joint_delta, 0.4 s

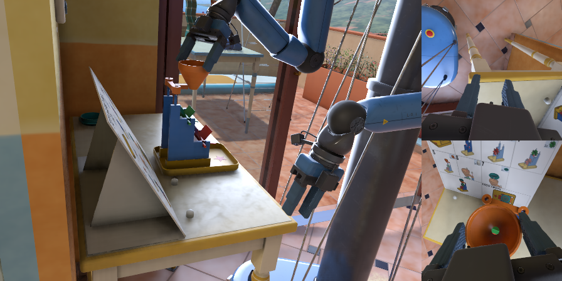R joints 6 -10 138 19 -96 -26, 442 -180 299, 52 28 -81, 47 -88 -1, 87. L joints -9 -30 112 0 -65 97, 305 179 52, 29 -4 -96, 96 -3 29, 38. Torso joints 815. Base. Camera 757 700 471, -37 -84 -39, -93 36 9

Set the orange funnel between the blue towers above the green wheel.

R494488488490526497490 B500500500
